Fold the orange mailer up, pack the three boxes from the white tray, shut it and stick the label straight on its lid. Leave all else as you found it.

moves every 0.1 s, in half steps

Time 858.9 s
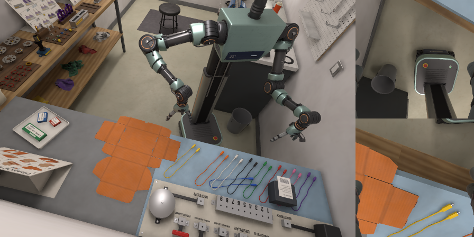C555 R527731408500600500598500518126t500425646i512574647m488574647e478646465 L693731380500600500402500482126t500575645i512426647m488426647e679694456

R501498503 L501498503
hold
hold
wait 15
R508496503498500499500t500501500i500499500m500499500 L504500508496498502500t500499500i500501500m500501500
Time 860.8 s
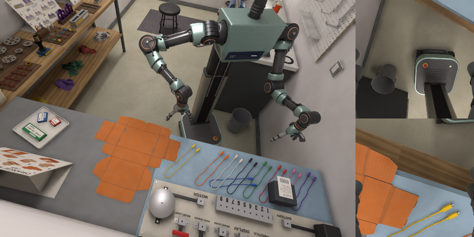C555 R527731408500600500598500518126t500425646i512574647m488574647e478647465 L693731380500600500402500482126t500575645i512426647m488426647e679694456

R543496498495502487500t500509500i500491500m500491500 L518504537482492509500t500491500i500509500m500509500
R585496493491502474500t500512500i500488500m500488500 L531508572464486517500t500488500i500512500m500512500
R612490490488502468500t500511500i500489500m500489500 L521496597460488523500t500489500i500511500m500511500
R620482488487502467500t500508499i500490499m500490499 L495478603464496528500t500491500i500511500m500511500
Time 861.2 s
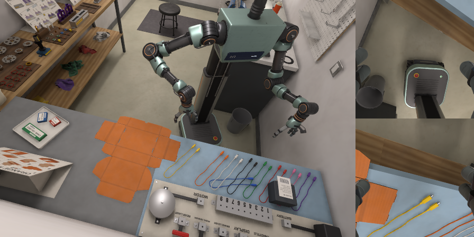C555 R541731406515599495598486517109t500436646i512562647m488562647e484664471 L696732391491598480404487476110t500564646i512437647m488437647e691701477

R618474480487500467500t500507500i500489500m500489500 L465466600472504530500t500493500i500511500m500511500
R615470475487498467500t500506500i500489500m500489500 L444462592481510528500t500494500i500511500m500511500
R611462472487498469500t500506500i500488500m500488500 L430460583489514526500t500494500i500511500m500511500
R606458473487498469500t500507500i500489497m500489497 L427460578495514525500t500494499i500511497m500511497
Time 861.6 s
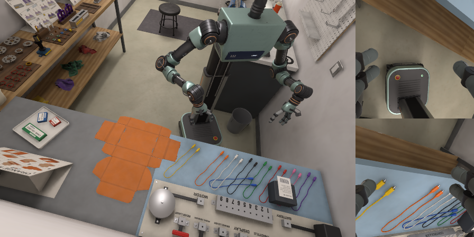C555 R566724401537592486592466520089t500444646i512550647m488550647e503687475 L686724410472590467407466485090t500556646i512449647m488449647e706698504

R575466483490500479500t500508500i500489493m500489493 L450472555499510519500t500493499i500511493m500511493
R532484496t500508500i500488487m500488487 L479486527t500492500i500512488m500512488
Rt500508497i500490486m500490486 Lt500491498i500511486m500511486
R497500501t500509494i500496493m500496493 Lt500491495i500504493m500504493
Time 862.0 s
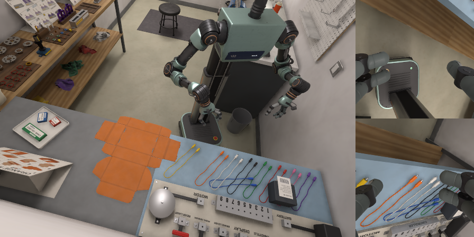C555 R576720398545587483588458522064t500453645i512534635m488534635e513694474 L680720417464587468410458489065t500547645i512465636m488465636e711695511

Rt500509491i500498495m500498495 Lt500491492i500503495m500503495
Rt500510488 Lt500490488
Rt500504493 Lt500496493 B501495498
Rt500503495 Lt500497495 B503488494
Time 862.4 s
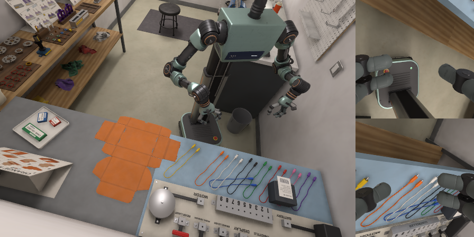C555 R575720398545587483588458521050t500465634i512532631m488532631e513694474 L679720417463587468410458489050t500535634i512468631m488468631e710695510

Rt500502497 Lt500498496 B505478489
Rt500503500i500499500m500499500 Lt500497498i500501499m500501499 B507470484
Rt500504501i500496499m500496499 Lt500495501i500504499m500504499 B510461480
Rt500501498i500500501m500500501 Lt500499499i500499500m500499500 B511454477
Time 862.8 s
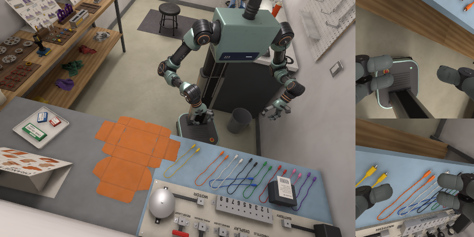C555 R564720396544588481589459518048t500466632i512532630m488532630e500694474 L668721411462587469410458492048t500533631i512469631m488469631e699695501

Ri500501500m500501500 Lt500500498i500499500m500499500 B512448474
B513442471
Ri500501500m500501500 B515438468
B515432465
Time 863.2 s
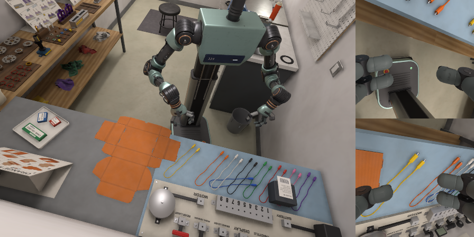C555 R534720391543587478590459512048t500467630i512532631m488532631e477694474 L640721398460587472409458499047t500533630i512468631m488468631e678694485

B516429464
B516426463
B516426462
B516427462
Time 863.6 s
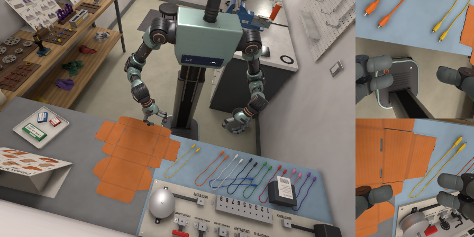C555 R495720388541587473591458502048t500467629i512532631m488532631e446694477 L601721384457587477410458508048t500533630i512468630m488468630e647695467

B516429464
B515432466
B514435467
B514439469
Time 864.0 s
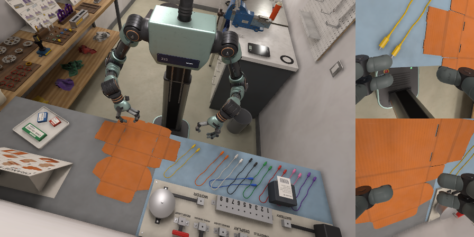C555 R456720389538587469591458493048t500467629i512532631m488532631e417694483 L561720375455588481411458518048t500533630i512468630m488468630e616694453

B513446472
B512452475
B510458478
B508466483
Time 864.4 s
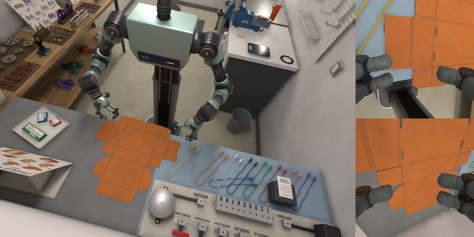C555 R424721393535587466590458485048t500467629i512532631m488532631e397694488 L527720370454588485413459525048t500533630i512468630m488468630e593694444

B506474487
B504482491
B502491495
hold
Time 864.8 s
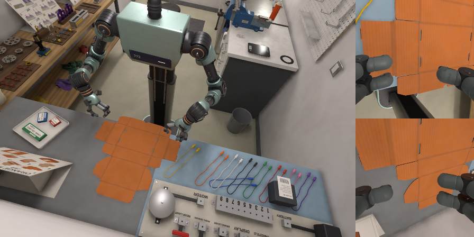C555 R413720396534587465589458483048t500467629i512532631m488532631e389694491 L516720370454588486413459528048t500533630i512468630m488468630e584694441

hold
hold
hold
hold
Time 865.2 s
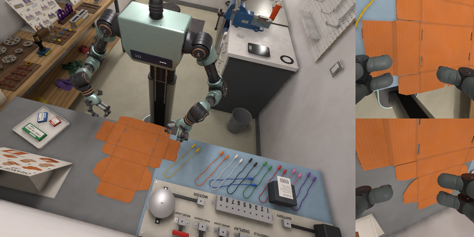C555 R414720396534587465589458482048t500467629i512532631m488532631e389694491 L517721369453587486414458528048t500533630i512468630m488468630e584695441

hold
R501506503e500506500 L501504503e500506500
R503518502e500520500 L503520502e500520500
R503532502e500536500 L503534502e500536500
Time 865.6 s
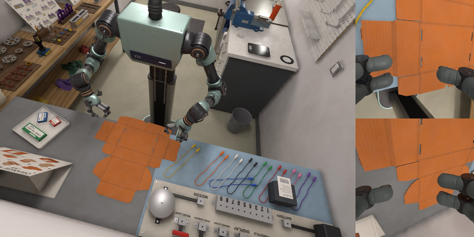C555 R414722396534587465589458483048t500467629i512532631m488532631e389696491 L516722369454587486413458528048t500533630i512468630m488468630e583696441

R502538501e498540499 L501538503e498542499
R499530502e498534499 L499530502e499534497
R499514502
hold
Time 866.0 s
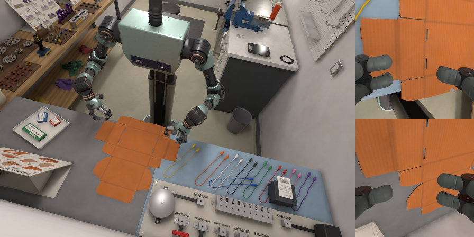C555 R414728396534587465589458482048t500467629i512532631m488532631e389702491 L516729369453587486413458528048t500533630i512468630m488468630e583703441

hold
hold
hold
B500499500
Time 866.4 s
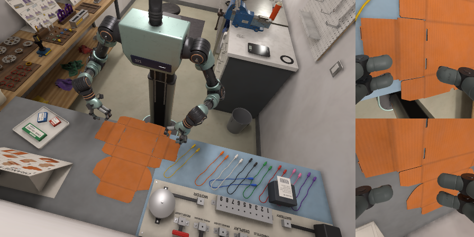C555 R414728396534587465589458482048t500467629i512532631m488532631e389702491 L516728369453587486413458528048t500533630i512468630m488468630e583702441

B500491498
B500477495
B499465493
B499465494
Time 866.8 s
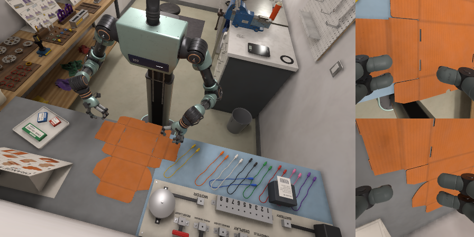C555 R407728398533588465589459481048t500467629i512532631m488532631e381702494 L509729371453587487414458529048t500533630i512468630m488468630e575703442

B500476496
hold
hold
hold
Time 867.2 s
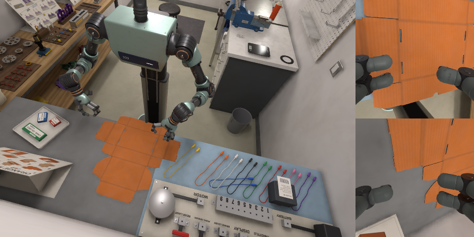C555 R397729401534587465589458481048t500467629i512532631m488532631e376703497 L499728373454588487414459529048t500533630i512468630m488468630e570702443

hold
hold
hold
hold
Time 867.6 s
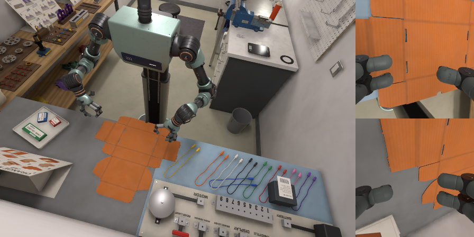C555 R400728400533587465589459481048t500467629i512532631m488532631e376702497 L501729372453587487414458529048t500533630i512468630m488468630e570702443

hold
hold
hold
L501526474504500488500
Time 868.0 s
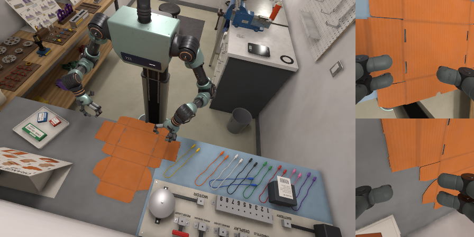C555 R399728400533587465589458481048t500467629i512532631m488532631e376702497 L501729372453587487414458529048t500533630i512468630m488468630e569703443

L496552446507500473500
L490568430511500466500
L491570428513500463500
L493572429512500462500
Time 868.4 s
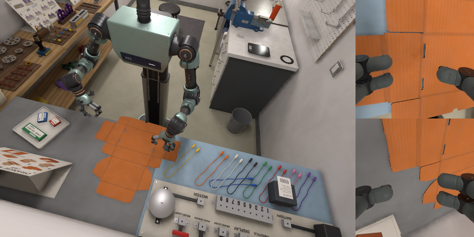C555 R399728401533587465589458481048t500467629i512532631m488532631e376702497 L500739361469595492408472527048t500533630i512468630m488468630e542712434

L494570435511500464500
L491568446507500473500
L490566454503500485500
L492558473
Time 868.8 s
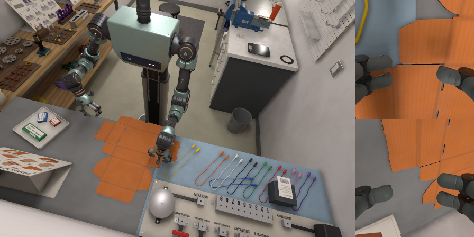C555 R399728401533587465589458481048t500467629i512532631m488532631e376702497 L498756348490599500404490526048t500533630i512468630m488468630e525710424

L498546489
L500532500
L498520503
L487508505
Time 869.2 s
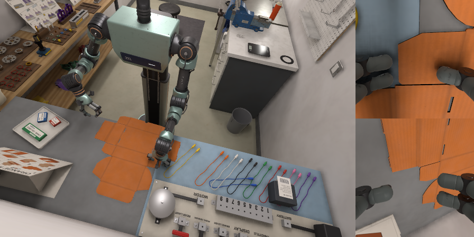C555 R399728401533587465589458481048t500467629i512532631m488532631e376702497 L498763346491600500404491526048t500533630i512468630m488468630e524710423

L474502509
L468500512
R499500497 L465500512
R500512471502500504500 L469500510m500500501
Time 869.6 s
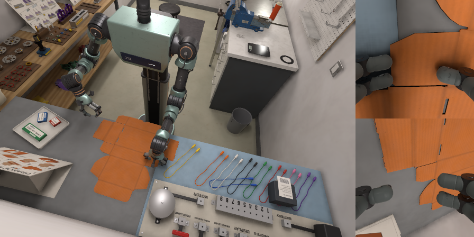C555 R399728401533587465589458481048t500467629i512532631m488532631e376702497 L493763348491600499404491526048t500533630i512468630m488468630e519710425

R500524440507500507500 L470500508
R505532416510500510500 L471500507
R504534406512500511500 L470500508m500500501
R505536401514500512500 L477494509
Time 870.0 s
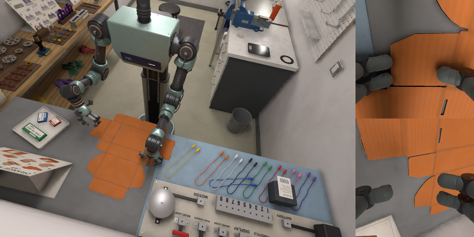C555 R399735385529591470591464479048t500467629i512532631m488532631e396712475 L485763349491600499404491526048t500533630i512468630m488468630e513709426

R502538402513500514500 L493480503
R504538403511498512500 L496466478
R504538403511498512500 L485458444
R502538402511500512500 L473462416
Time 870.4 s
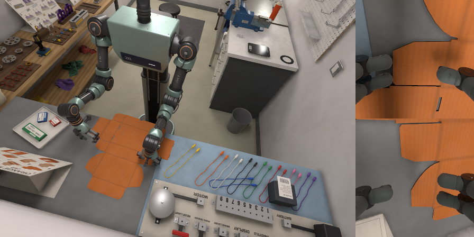C555 R399743365522595479594474477048t500467629i512532631m488532631e407708451 L483758345491600499404491526048t500533630i512468630m488468631e511707421

R500538401511500512500 L467474404m500500499
R500536405509500511500 L467484407
R498532418508502510500 L471492422
R499526431508502510500 L476494430
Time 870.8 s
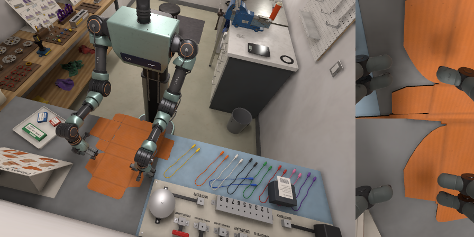C555 R399752345515598488595482476048t500467629i512532631m488532631e408697431 L476755325491600500404491526048t500533630i512468630m488468630e507696402

R499516456504500508500 L484494453
R499506480 L492494480
hold
hold
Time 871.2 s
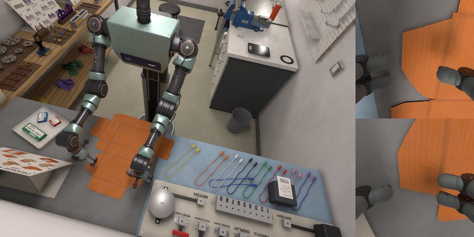C555 R399754339512599490596486475048t500467629i512532631m488532631e408690423 L474755319491600499404491526048t500533630i512468630m488468630e506689395

L502498504
hold
hold
R498496503
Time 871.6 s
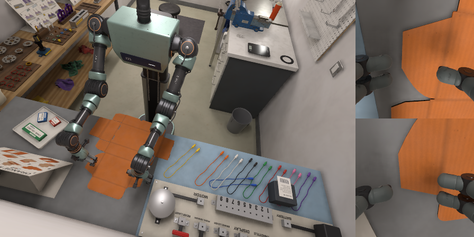C555 R399754339512599490596486475048t500467629i512532631m488532631e408691423 L474755319491600499404491526048t500533630i512468630m488468630e506689395

hold
hold
hold
hold
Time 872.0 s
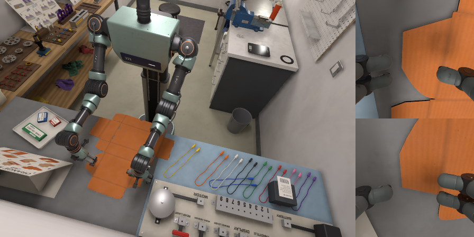C555 R398754339512599490596486475048t500467629i512532631m488532631e407691424 L474755319491600499404491526048t500533630i512468630m488468630e506689395

R505526513500506500500 L501524503500504500500
R511552522500508500500 L499548504500508500500
R514554519500506500500 L498550506
R511530505 L494528505
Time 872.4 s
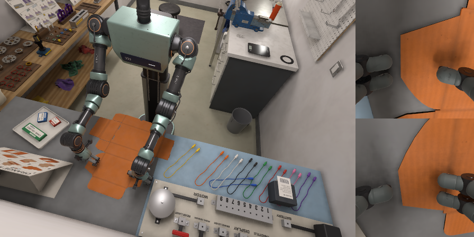C555 R400762342511599490595486472048t500467629i512532631m488532631e409693426 L473762319491600500405491529048t500533630i512468630m488468630e506688393

R516512499 L488512506
R521502498 L482502509
R517498500 L484500509m500500501
hold
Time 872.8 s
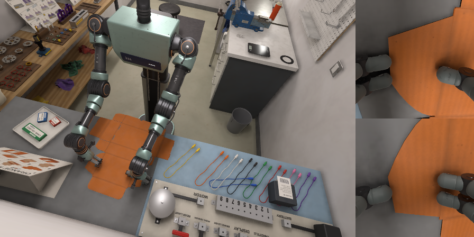C555 R403763341511599489595486471049t500466629i512532631m488532631e410693425 L471764320491600499405491529049t500533630i512467630m488467630e504687393

L494494505503500499500
L493486507507500500500m500502501
L492480504509500508500
L495474504508500520500i500503500
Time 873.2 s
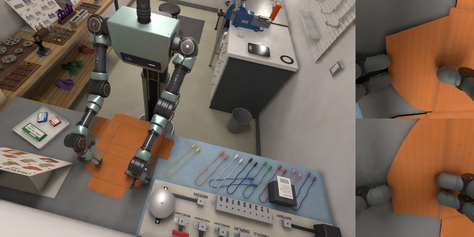C555 R403763341511599489595487471050t500465629i512532631m488532631e410693425 L470762320490599503405489529051t500533630i512465631m488465631e504685391

Rt500503500 L494470505508500527500i500504500m500504500
L494468505509500533500i500505499m500505499
L491468506509502533500m500506499
Rt500505500 L488466506508502530500i500507498
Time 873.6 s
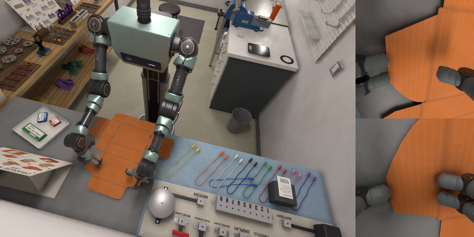C555 R403763341511599489595487471051t500464630i512532631m488532631e410693425 L470757320473596508408472528051t500533630i512465632m488465632e510687391

L482466509509500526500m500507498
Rt500506500 L476468510506500519500i500508498m500508498
L469470513502500508500m500508498
Rt500507499 L463476516499500497500i500506499
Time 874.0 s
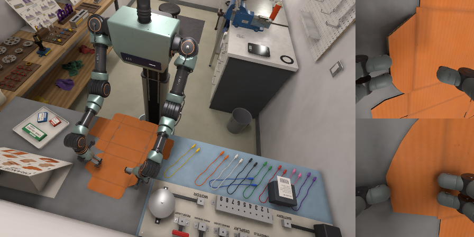C555 R402763341510599489595487471051t500464630i512532631m488532631e410693425 L466750321460591512413458527047t500533629i512469630m488468630e512688391

L457484517497500486500
Rt500507499 L457490517495502479500
R507502500t500507499 L471496514496502485500i500500501
Rt500507499 Li500498502m500500502
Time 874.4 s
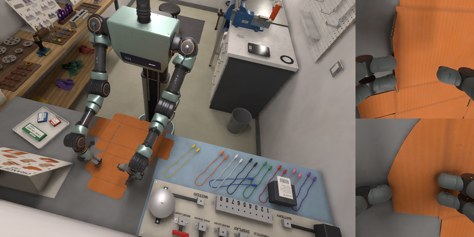C555 R402763341510599489595487471049t500466630i512532631m488532631e410692425 L460747323470595509409468528043t500533629i512473629m488473629e504687393

L499504504i500497502m500498502
Rt500505500 Li500496502m500497502
Li500495503m500496503
Rt500505500 Li500495503m500496503
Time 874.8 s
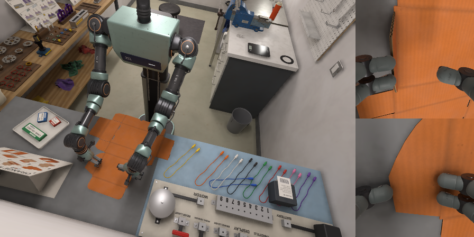C555 R402763341510599489595487471048t500467630i512532631m488532631e410692425 L459747323471595508409470529044t500533629i512472629m488472629e504687393

Rt500505500 Li500495503m500496503
Li500495503m500496503
Rt500504500 Li500495503m500496503
Li500495503m500496503
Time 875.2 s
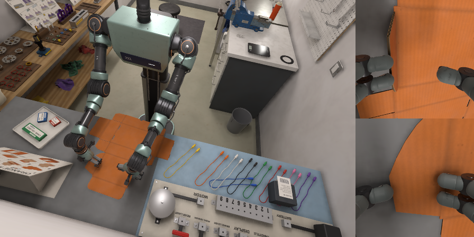C555 R402763341510599489595487471048t500467631i512532631m488532631e410692425 L459746323471595508409470529047t500533629i512469630m488469630e504687393

Rt500504501 L499508504i500495502
Lm500497502
Rt500504501 Lm500497502
Rt500503500
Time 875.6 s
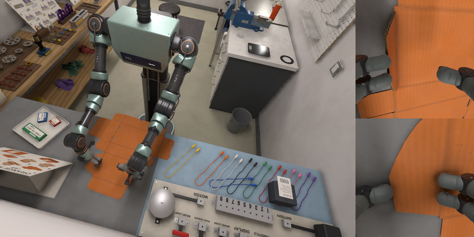C555 R402763341510599489595487471048t500467631i512532631m488532631e410692425 L460746323471595508409470529049t500533630i512467631m488467631e504687393

Rt500503500
Lm500499502
L505508506502498501500i500499502
L529506508499498494500m500500502
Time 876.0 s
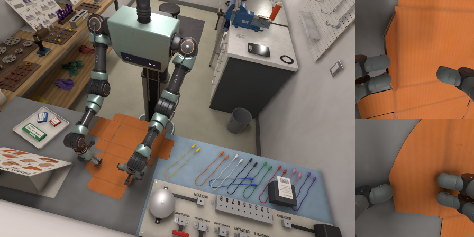C555 R402763341510599489595487471048t500467631i512532631m488532631e410692425 L460746323472596508409470528050t500533630i512466631m488466631e504687393

R504498501 L554510510497500491500i500500501
R497486505t500500501 L570518514498500496500i500502499m500502499
R498472513498500496500t500499501 L568534520502500504500t500495500i500507498m500507498
R516456533495500487500t500498499 L543540522503500507500t500489500i500513498m500513498
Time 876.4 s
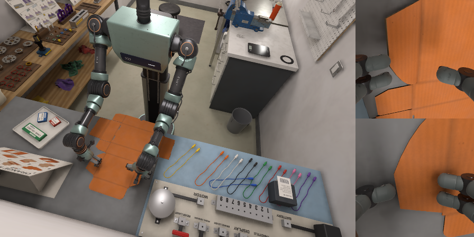C555 R403761341512599489595486471045t500470631i512532631m488532631e410694426 L472751326474596508408473528048t500532630i512467632m488468632e511694398

R538448551493500475500t500498498 L520538521502500508500t500490500i500512499
R551450567490498469500t500498498 L504536519t500488500i500512500m500512500
R563460585486498461500 L494532515501500503500t500498500i500502500m500502500
R575470603483498454500 L486526513t500497498i500502499m500502499
